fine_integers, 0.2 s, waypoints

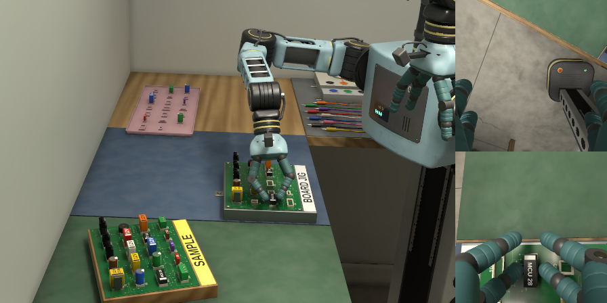R 488 65 59, 12 50 -86, 89 -44 -13, 17, tips 19 -17 131, 19 16 131, -19 16 131, -19 -16 131. L 403 403 354, 0 0 -100, 0 -100 0, 112, tips 19 66 131, 19 -66 131, -19 -66 131, -19 66 131. Base. Camera 1200 1217 755, -42 -81 -40, -90 44 5
48770,6522,5863,-23231,-13948,-5278,1670,1872,-1654,13074,1857,1636,13080,-1857,1572,13073,-1857,-1617,13110,40282,40343,35439,31398,0,-23,11170,1857,6608,13105,1857,-6610,13103,-1857,-6609,13104,-1857,6611,13103,0,0,0

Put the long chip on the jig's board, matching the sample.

48693,6562,5897,-23224,-13953,-5290,2108,1874,-1819,13068,1857,1882,13113,-1857,1706,13093,-1857,-1658,13122,40266,40345,35449,31394,-1,-19,11170,1857,6608,13105,1857,-6610,13103,-1857,-6609,13104,-1857,6611,13103,-8,2,2
